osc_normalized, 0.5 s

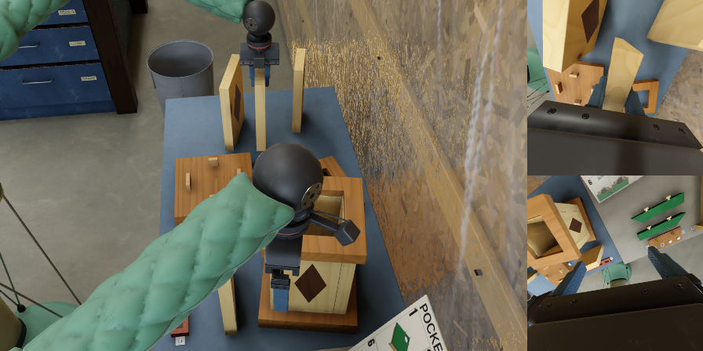R 870 -171 512, 0 0 -100, 0 -100 0, 110. L 727 611 280, -1 0 -100, 99 13 -1, 30. Camera 901 -590 1175, -10 67 -73, 99 12 -2

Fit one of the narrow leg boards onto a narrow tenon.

[0.002, -0.002, -0.002, 0.000, 0.000, 0.000, -1.00, -0.095, -0.169, 0.168, 0.000, 0.004, -0.551, 1.00]
